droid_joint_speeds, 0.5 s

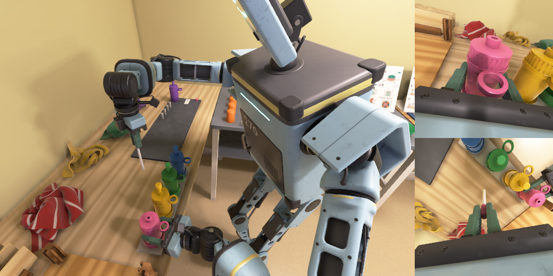R joints 109 29 -79 95 92 -101 42, 494 -124 275, 0 0 -100, -41 91 0, 11. L joints 64 44 -92 107 -54 -34 -69, 501 77 71, 78 -60 -17, -61 -80 -1, 57. Torso joints 472. Base. Camera 445 464 718, -26 -75 -61, -95 32 1

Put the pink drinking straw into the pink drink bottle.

[0.08, -0.68, -0.04, -0.53, -0.02, 0.03, -0.12, 0.93, 0.00, 0.00, 0.00, 0.00, 0.00, 0.00, 0.00, 0.57, 0.000, 0.000, 0.000, 0.000]
